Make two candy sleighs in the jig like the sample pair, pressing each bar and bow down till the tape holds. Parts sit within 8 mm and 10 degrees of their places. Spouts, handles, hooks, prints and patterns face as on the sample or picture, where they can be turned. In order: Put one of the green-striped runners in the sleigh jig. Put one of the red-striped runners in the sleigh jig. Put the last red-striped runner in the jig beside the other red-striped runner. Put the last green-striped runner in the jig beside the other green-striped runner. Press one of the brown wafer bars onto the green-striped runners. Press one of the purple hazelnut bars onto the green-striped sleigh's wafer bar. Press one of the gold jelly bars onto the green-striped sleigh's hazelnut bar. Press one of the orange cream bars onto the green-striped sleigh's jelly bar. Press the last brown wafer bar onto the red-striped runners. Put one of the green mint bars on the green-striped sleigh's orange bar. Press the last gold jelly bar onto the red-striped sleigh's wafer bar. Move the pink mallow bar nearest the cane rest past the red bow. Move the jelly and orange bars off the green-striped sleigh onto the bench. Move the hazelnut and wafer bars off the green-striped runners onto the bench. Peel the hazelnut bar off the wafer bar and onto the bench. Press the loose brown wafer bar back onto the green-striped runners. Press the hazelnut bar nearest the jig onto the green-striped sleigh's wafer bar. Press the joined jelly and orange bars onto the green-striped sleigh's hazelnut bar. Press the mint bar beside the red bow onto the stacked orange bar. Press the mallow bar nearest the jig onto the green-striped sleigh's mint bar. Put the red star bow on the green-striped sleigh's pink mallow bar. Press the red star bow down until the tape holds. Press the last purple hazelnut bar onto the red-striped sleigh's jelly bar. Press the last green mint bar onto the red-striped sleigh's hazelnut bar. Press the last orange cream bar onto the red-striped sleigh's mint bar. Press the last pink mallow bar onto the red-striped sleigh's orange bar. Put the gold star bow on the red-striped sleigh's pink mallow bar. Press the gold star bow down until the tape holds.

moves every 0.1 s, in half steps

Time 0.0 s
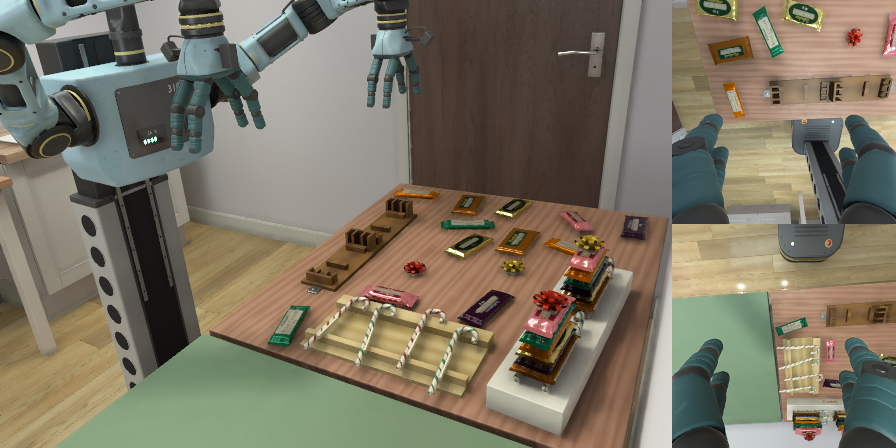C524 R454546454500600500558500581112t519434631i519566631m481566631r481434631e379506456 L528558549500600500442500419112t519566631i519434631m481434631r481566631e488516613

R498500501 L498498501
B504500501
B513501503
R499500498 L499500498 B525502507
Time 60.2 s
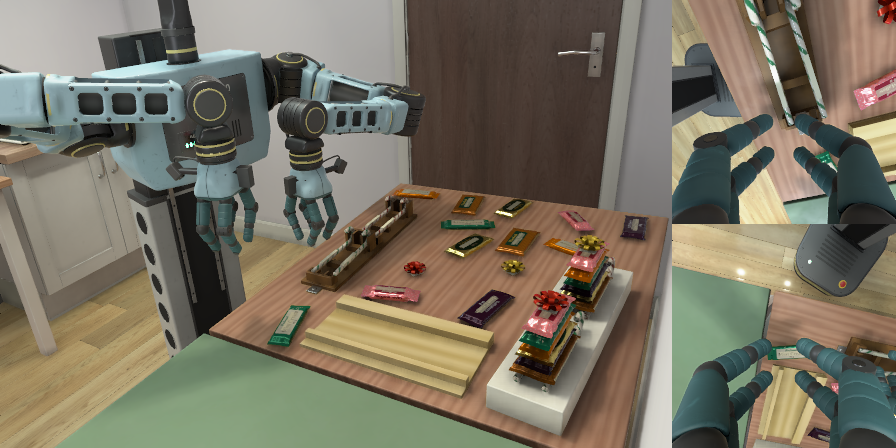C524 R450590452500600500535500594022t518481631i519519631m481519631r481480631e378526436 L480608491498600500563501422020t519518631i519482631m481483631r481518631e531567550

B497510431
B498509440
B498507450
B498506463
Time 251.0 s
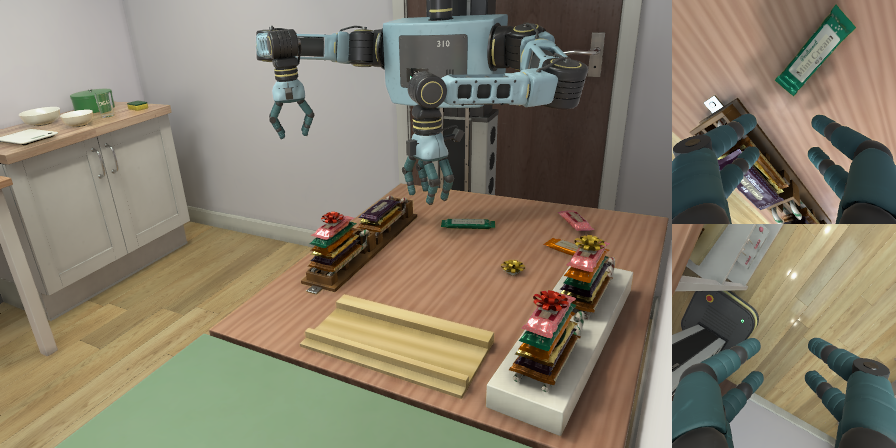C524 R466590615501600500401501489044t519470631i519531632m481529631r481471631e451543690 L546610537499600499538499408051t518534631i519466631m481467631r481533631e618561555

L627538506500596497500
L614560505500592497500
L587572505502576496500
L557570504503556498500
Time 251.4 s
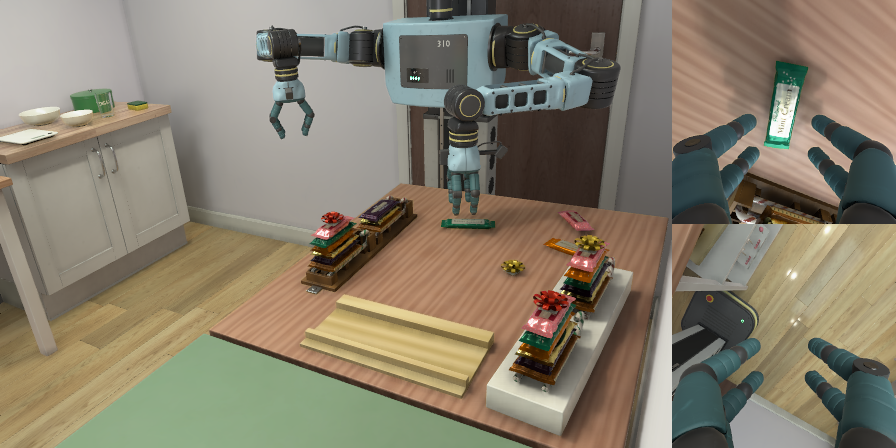C524 R466590615500600500401500489044t519470631i519531632m481529631r481471631e451543690 L563620537500600500489500401051t518534631i519466631m481467631r481533631e636562557

L528548502502532499500
hold
L504508502
hold
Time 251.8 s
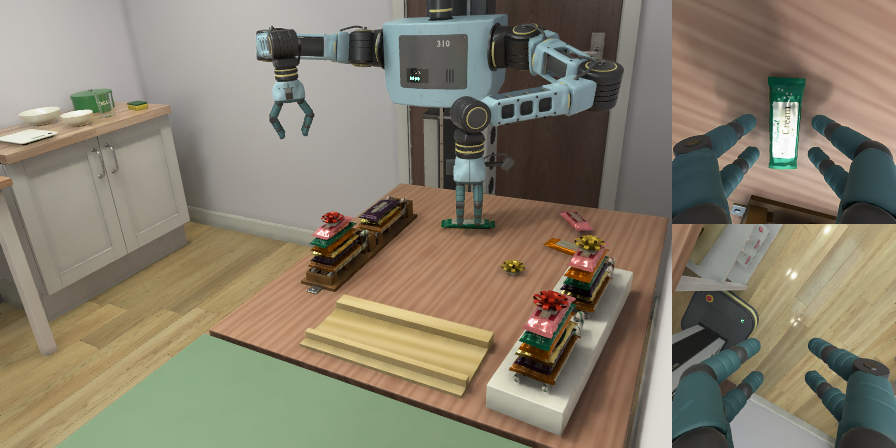C524 R466590615500600500401500489044t519470631i519531632m481529631r481471631e451543690 L565624537500600500479500402051t518534631i519466631m481467631r481533631e639564559

hold
hold
L498516501500502500500t500495500i500505500m500505500r500495500
L498530501500504500500
L498534501i500505500m500505500r500495500
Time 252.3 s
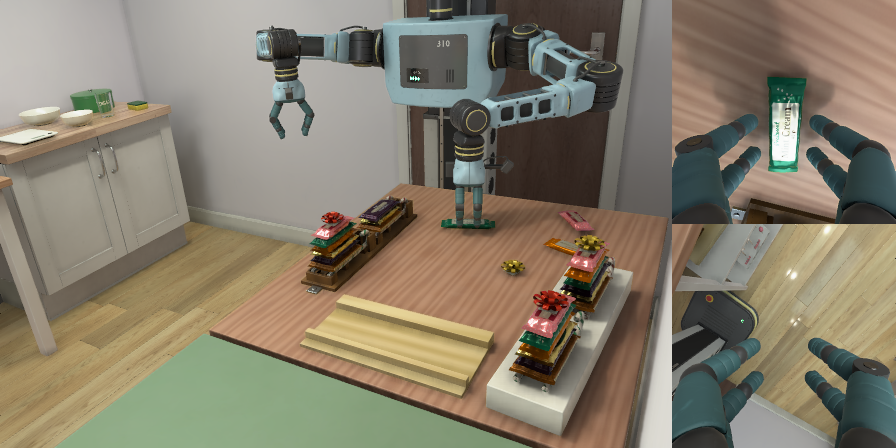C524 R466590615500600500401500489044t519470631i519531632m481529631r481471631e451543690 L565626537500600500479500402048t518532631i519468631m481468631r481531631e638565559

L500526500t500495500i500505500m500505500r500495500
Lt500496500i500505500m500505500r500495500
L501506502t500495500i500505500m500505500r500495500
Lt500496500i500505500m500505500
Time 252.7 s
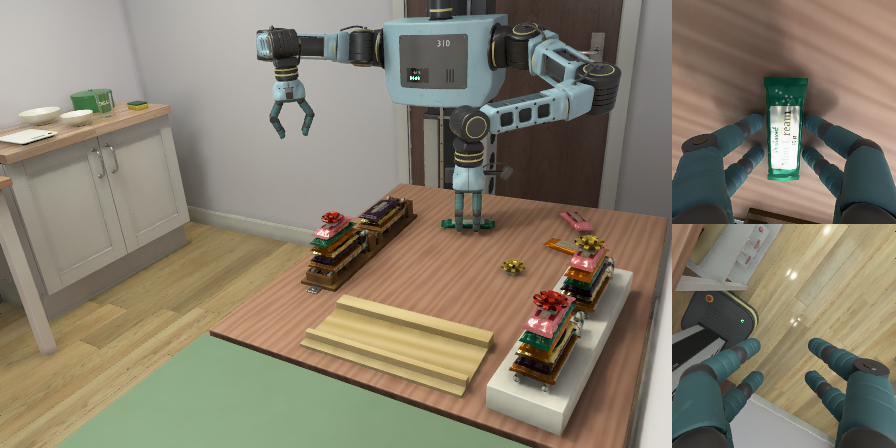C524 R466590615500600500401500489044t519470631i519531632m481529631r481471631e451543690 L565629537500600500478500403036t518525631i519474631m481472631r481526631e638566559

Lt500496500i500505500m500505500r500495500
Lt500501500i500502500m500505500r500495500
Lt500501500i500501500m500505500r500495500
Lt500499500m500502500r500499500
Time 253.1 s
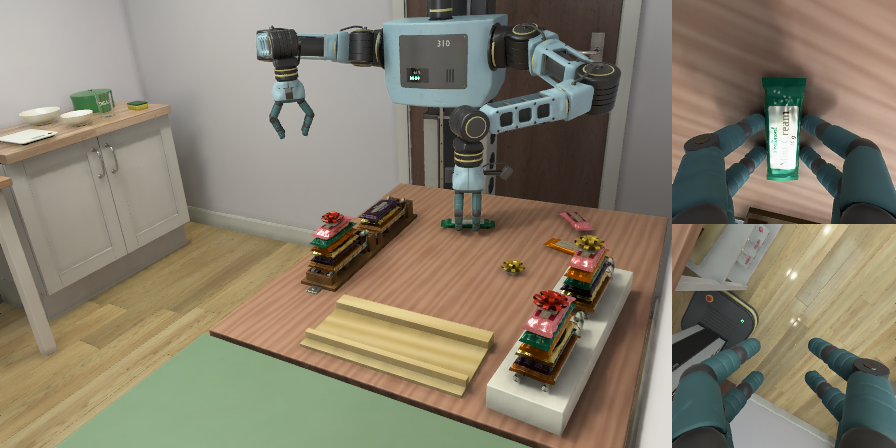C524 R466590615500600500401500489044t519470631i519531632m481529631r481471631e451543690 L565629537500600500478500403034t518525631i519474631m481474631r481524631e638566559

Lt500495499i500507498m500507498r500494498
Lt500492498i500512497m500512497r500489497
Lt500491498i500515496m500515496r500486496
L503500500
L503492500500502500500t500492498
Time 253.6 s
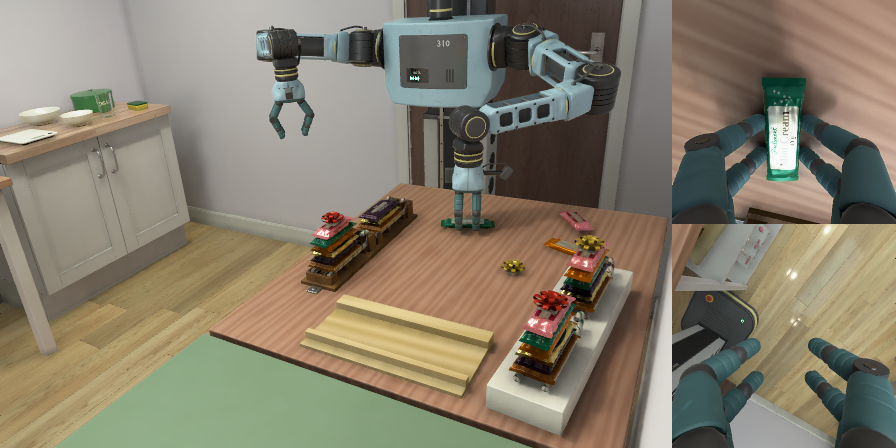C524 R466590615500600500401500489044t519470631i519531632m481529631r481471631e451543690 L565629537500600500478500403030t518522631i519476631m481476631r481522631e638566559

L500464500500508500500
L494432502498518501500
L472408503498548501500
L450404502500578500500
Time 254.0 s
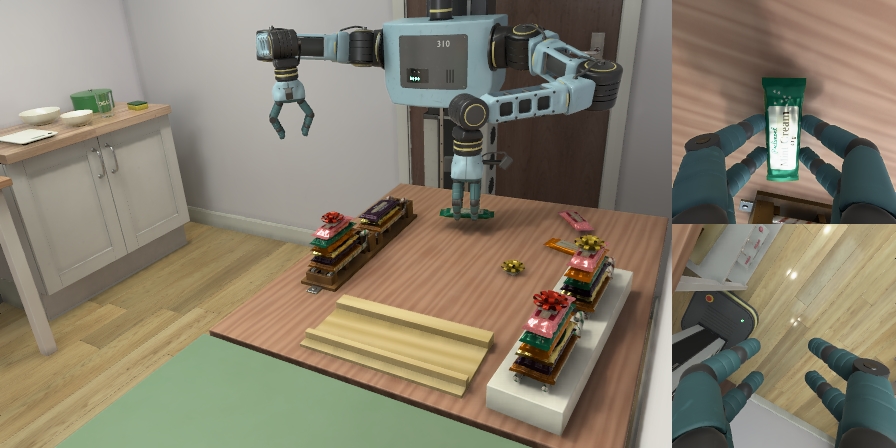C524 R466590615500600500401500489044t519470631i519531632m481529631r481471631e451543690 L564621537500600500468500405030t518522631i519476631m481476631r481522631e638563558

L424418500500602500500
L408438499500612500500
L401458499500616500500
L400472500500618500500
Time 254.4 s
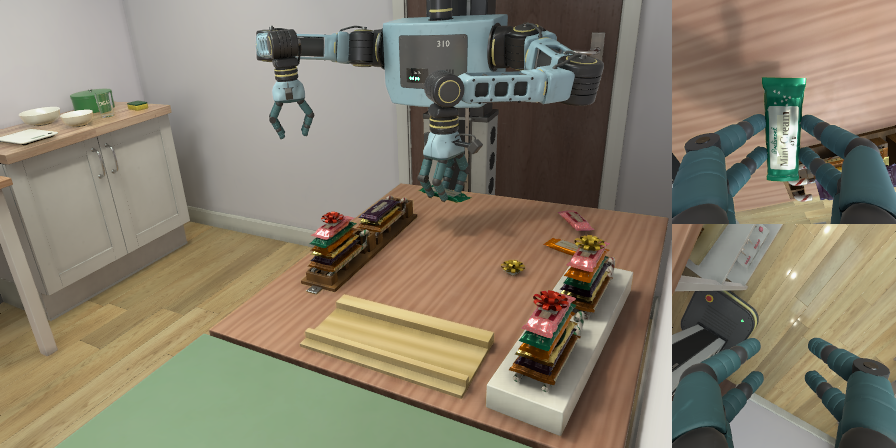C524 R466590615500600500401500489044t519470631i519531632m481529631r481471631e451543690 L550609537500600500419500441030t518522631i519476631m481476631r481522631e624559555

L398480499498618501500
L397486500498618501500
L391492499498616501500
L388496498498612501500
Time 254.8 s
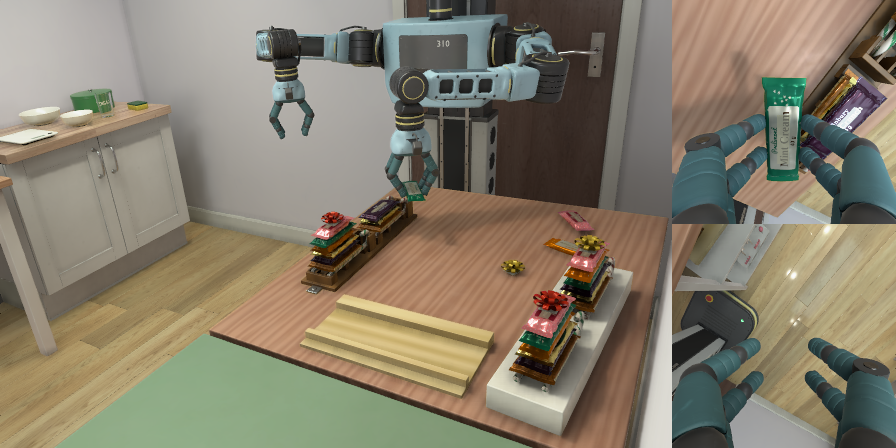C524 R466590615500600500401500489044t519470631i519531632m481529631r481471631e451543690 L532606537501600501400501505030t518522631i519476631m481476631r481522631e606557556

L398504499498596501500
L417508500498574501500
L450510502497546502500
hold
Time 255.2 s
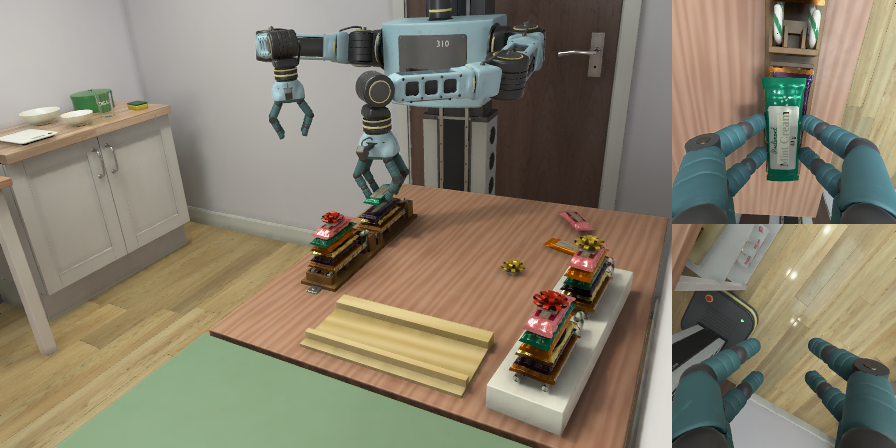C524 R466590615500600500401500489044t519470631i519531632m481529631r481471631e451543690 L517607537501600501414501550030t518522631i519476631m481476631r481522631e589555562

hold
L503500498
hold
hold
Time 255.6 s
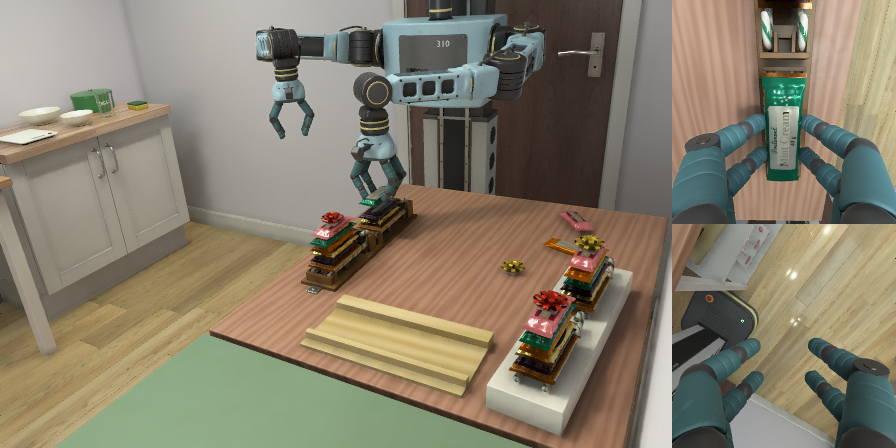C524 R466590615500600500401500489044t519470631i519531632m481529631r481471631e451543690 L516608537500600499415501553030t518522631i519476631m481476631r481522631e588555562

hold
L502512503501500502500
L504526502
L504530502
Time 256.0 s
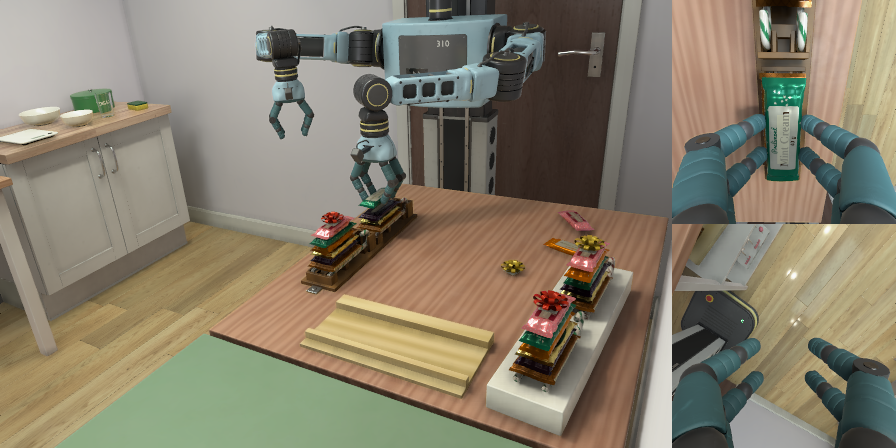C524 R466590615500600500401500489044t519470631i519531632m481529631r481471631e451543690 L516609537500600500415500553030t518522631i519476631m481476631r481522631e588556562

L503526500
L503518500
L504514502
L504508502
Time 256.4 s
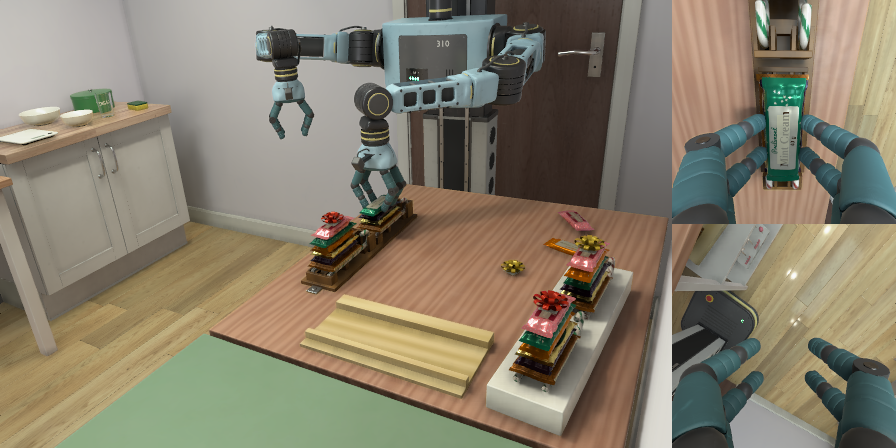C524 R466590615500600500401500489044t519470631i519531632m481529631r481471631e451543690 L516613537500600500415500553030t518522631i519476631m481476631r481522631e588558562

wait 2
Lt500494498i500510497m500509497r500491497
Lt500498499i500503499m500503499r500497499
L503502500t500501500i500499500m500499500r500501500
Lt500503500i500497500m500497500r500503500
Lt500505500i500495500m500495500r500505500
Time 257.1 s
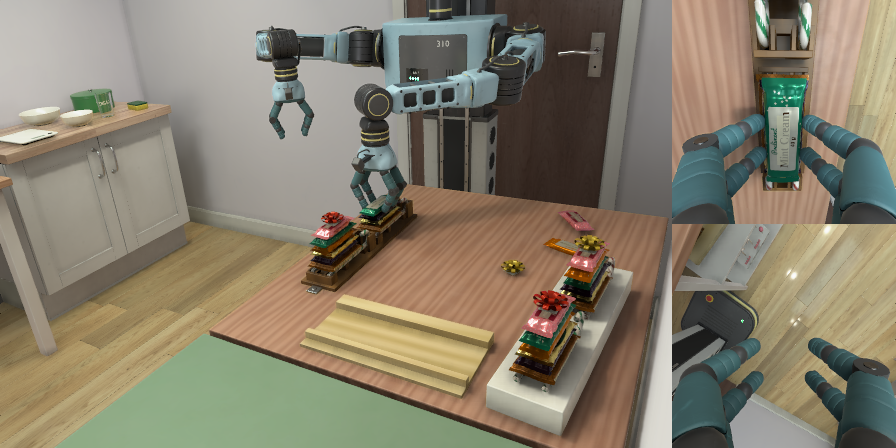C524 R466590615500600500401500489044t519470631i519531632m481529631r481471631e451543690 L516614537500600500415500553035t518525631i519474631m481474631r481524631e588558562

Lt500509500i500492500m500492500r500509500
Lt500507500i500494500m500495500r500507500
Li500497500
L504498502
hold
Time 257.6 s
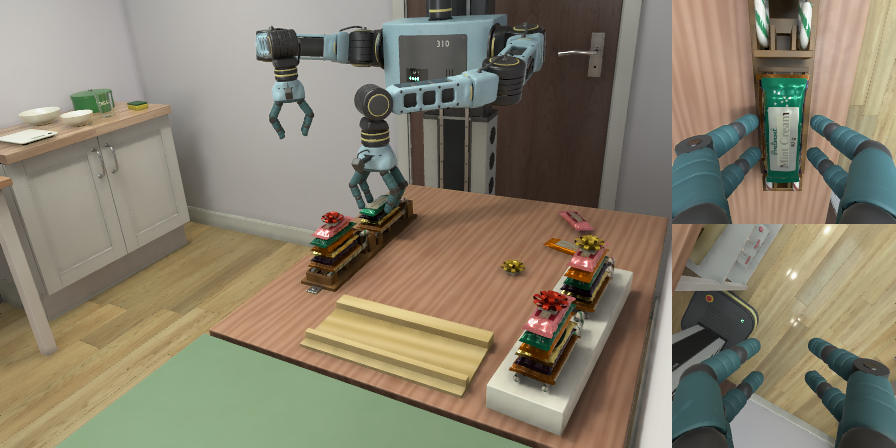C524 R466590615500600500401500489044t519470631i519531632m481529631r481471631e451543690 L516614537500600500415500553048t518532630i519468631m481468631r481532631e588558562

L504496502
L503492500
L506484501500498500500
L518474494500496500500
L540466487500492500500
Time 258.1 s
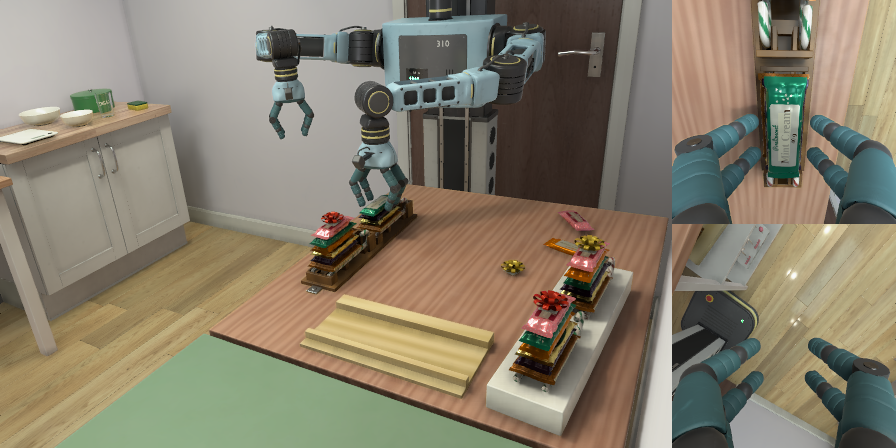C524 R466590615501600500401501489044t519470631i519531632m481529631r481471631e451543690 L516612536500600500415500552048t518532630i519468631m481468631r481532631e589557562

L578474472500480500500
L614488456502468499500
L638502446502456499500
L649510443502448499500
